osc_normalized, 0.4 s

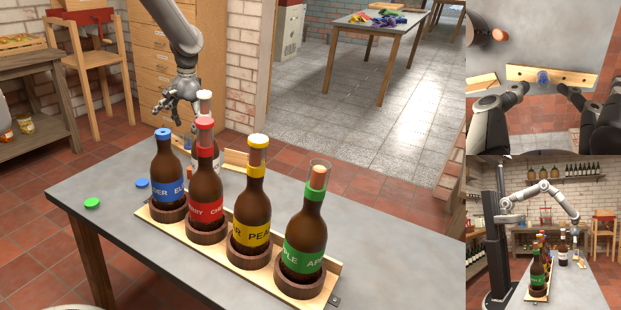R 698 56 115, -1 6 -100, -1 100 6, 53, tips 0 -39 175, 30 125 157, 0 37 178, -30 124 157. Camera -15 -685 612, 68 51 -52, 61 -79 3

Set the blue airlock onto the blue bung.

[0.069, 0.022, -0.046, 0.000, 0.000, 0.000, 0.31, 0.000, 0.000, 0.000, 0.000, 0.000, 0.000, 0.000, 0.000, 0.000, 0.000, 0.000, 0.000]
